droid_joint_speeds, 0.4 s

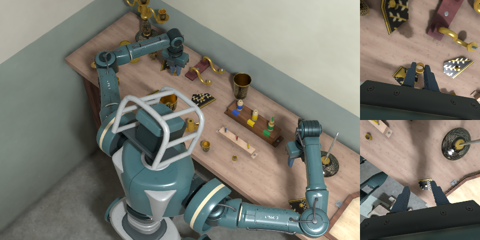R joints 101 62 -82 104 -80 106 -12, 431 -309 1082, 0 0 -100, 83 -56 0, 49. L joints 97 59 -96 83 93 -92 -142, 507 379 988, 0 1 -100, 23 -97 -1, 19. Torso joints 392. Base. Camera -473 -605 2559, 41 41 -81, 68 -73 -2

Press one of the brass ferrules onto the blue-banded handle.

[0.00, 0.00, 0.00, 0.00, 0.00, 0.00, 0.00, 0.55, 0.12, -0.52, 0.00, -0.03, 0.14, -0.07, 0.49, 1.00, 0.000, 0.000, 0.000, 0.000]
